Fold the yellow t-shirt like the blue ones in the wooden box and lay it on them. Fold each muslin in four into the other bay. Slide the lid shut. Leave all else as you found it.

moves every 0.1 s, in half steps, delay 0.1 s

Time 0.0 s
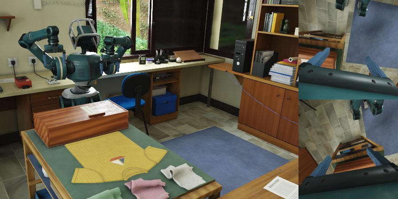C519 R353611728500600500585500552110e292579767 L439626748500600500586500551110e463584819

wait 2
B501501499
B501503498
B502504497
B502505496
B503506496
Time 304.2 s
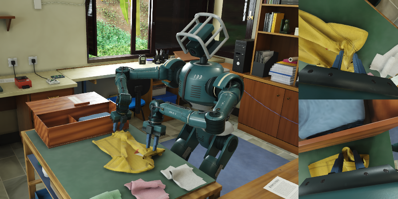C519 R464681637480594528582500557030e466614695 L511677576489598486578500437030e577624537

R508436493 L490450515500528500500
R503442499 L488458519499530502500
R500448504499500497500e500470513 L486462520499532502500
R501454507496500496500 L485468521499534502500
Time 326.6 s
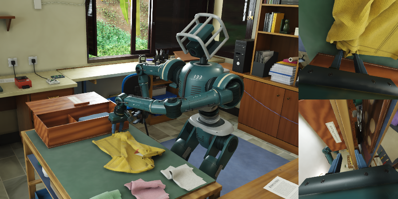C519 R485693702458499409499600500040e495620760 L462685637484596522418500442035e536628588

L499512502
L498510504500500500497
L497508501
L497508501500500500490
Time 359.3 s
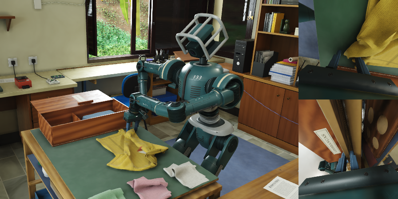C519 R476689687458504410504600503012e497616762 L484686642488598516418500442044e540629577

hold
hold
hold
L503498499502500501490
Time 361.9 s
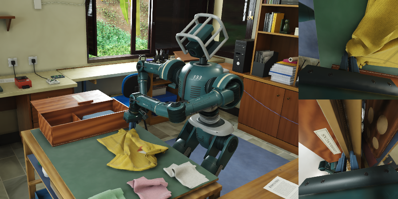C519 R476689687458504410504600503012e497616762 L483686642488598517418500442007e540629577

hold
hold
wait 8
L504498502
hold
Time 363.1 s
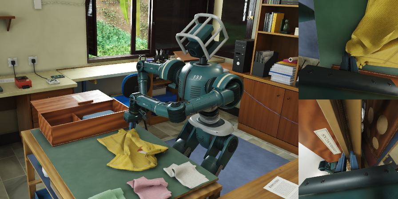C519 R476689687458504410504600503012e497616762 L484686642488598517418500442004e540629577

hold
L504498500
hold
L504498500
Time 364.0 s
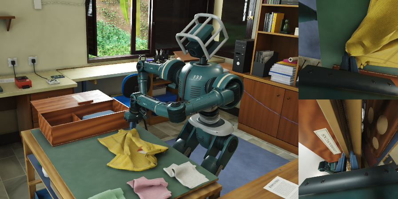C519 R476689687458504410504600503012e497616762 L484685643488598517418500442004e540629577

L506498501
L509498505
L511498505
L511498505
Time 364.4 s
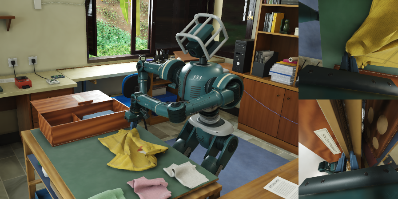C519 R477689687458504410504600503012e497616762 L486685644488598517418500442004e540629576

L511498505
L512498506
L512498506
L511500505
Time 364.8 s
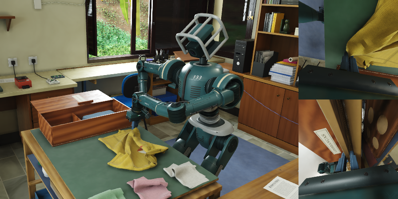C519 R477689687458504410504600503012e497616762 L488685645488598517418500442004e541629576

L511500505
L512498506
L512498506
L512498506
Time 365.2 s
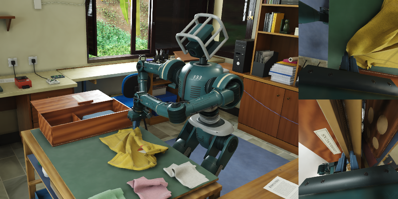C519 R477689687458504410504600503012e497616762 L490685647488598517418500442004e541630576

L512498506
L512498506
L511498505
L512498506
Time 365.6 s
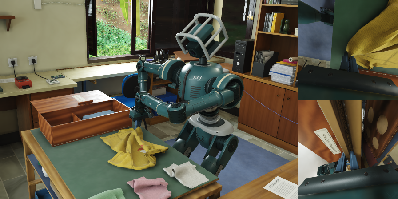C519 R477689687458504410504600503012e497616762 L491685648488598517418500442004e541630576

L514498507
L514498507
L511500505
hold
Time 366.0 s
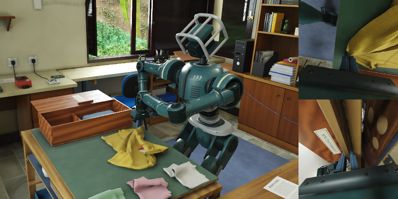C519 R477689687458504410504600503012e497616762 L493685649488598517418500442004e541630576

hold
L506498501
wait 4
L509498505
L512498506
L511498505
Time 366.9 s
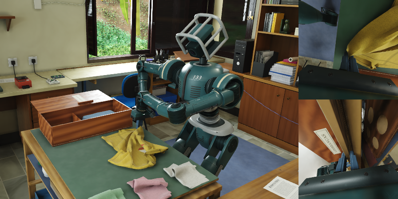C519 R477689687458504410504600503012e497616762 L494685650488598517418500442003e541630577

L509498505
L511498505
L511500505
L507500504
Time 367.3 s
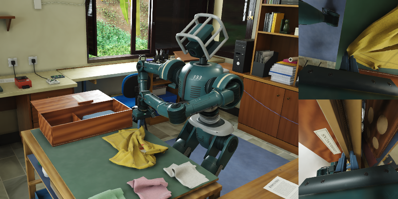C519 R477689687458504410504600503012e497616762 L496685651488598517418500442003e541630577

R500490500
hold
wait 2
L505498503
L509498505
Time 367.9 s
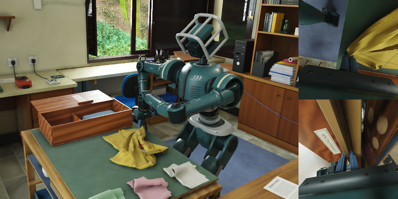C519 R477689687458504410504600503012e497616762 L496685651488598517418500442003e541631577

L511498505
L511498505
L511500505
L511500505
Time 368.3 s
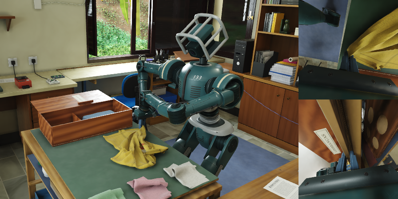C519 R477689687458504410504600503012e497616762 L497685652488598516418499442003e541631577

hold
L507498504
L507498504
hold
L507498504
L511498505
L513498509
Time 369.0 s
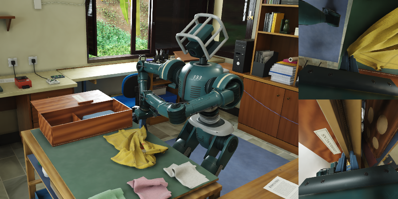C519 R477689687458504410504600503012e497616762 L498685652487598516419499442004e541631577

L517500511
L517500511
L514498507
L512498506
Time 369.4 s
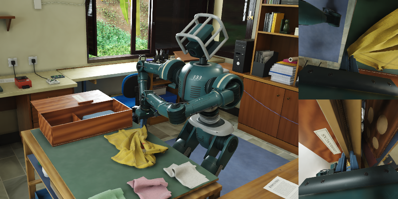C519 R477689687458504410504600503012e497616762 L499685653487598516419499442004e541631577

hold
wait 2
L514498507
L517498511
L519498512
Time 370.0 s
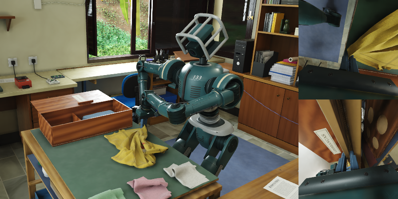C519 R477689687458504410504600503012e497616762 L500685654487598516419499442004e541631577

L521498513
hold
L516500508
hold
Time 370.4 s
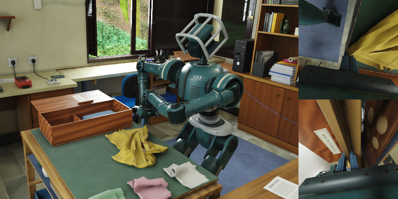C519 R477689687458504410504600503012e497616762 L501685655486598516419498442004e540631577

hold
hold
hold
L517498511
L521498513
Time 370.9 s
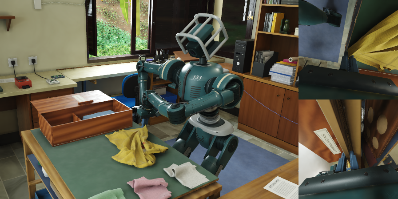C519 R477689687458504410504600503012e497616762 L501685655486598516419498442004e540631578

L524500514
L524500514
hold
hold
